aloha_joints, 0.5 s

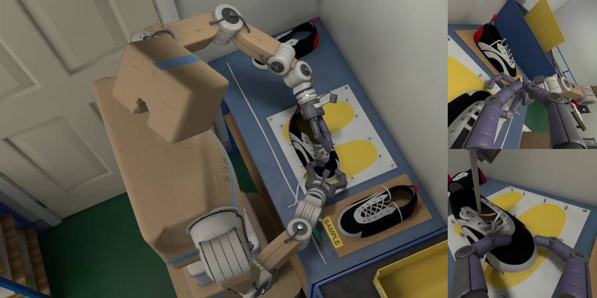R joints 1 2 -24 77 -19 -14 95, 423 -17 44, 64 61 -46, 64 -76 -12, 34, tips 0 -25 130, 0 25 130. L joints 61 25 -99 69 -10 36 -163, 415 -1 165, -2 -94 -33, -55 -27 79, 0, tips 0 7 147, 0 -5 148. Torso joints 621. Base. Camera 51 -580 1660, 5 43 -90, 92 -37 -12
[1.057, 0.442, -1.734, 1.202, -0.180, 0.632, -2.852, 0.00, 0.000, 0.007, 0.147, 0.000, -0.005, 0.148, 0.010, 0.042, -0.416, 1.347, -0.337, -0.243, 1.666, 0.27, 0.000, -0.025, 0.130, 0.000, 0.025, 0.130, 0.621, 0.000, 0.000, 0.000]

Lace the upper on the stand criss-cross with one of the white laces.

[1.060, 0.443, -1.754, 1.216, -0.112, 0.634, -2.851, 0.00, 0.000, -0.006, 0.141, 0.000, 0.013, 0.139, 0.012, 0.039, -0.418, 1.339, -0.333, -0.243, 1.661, 0.27, 0.000, -0.026, 0.131, 0.000, 0.025, 0.130, 0.621, 0.000, 0.000, 0.000]
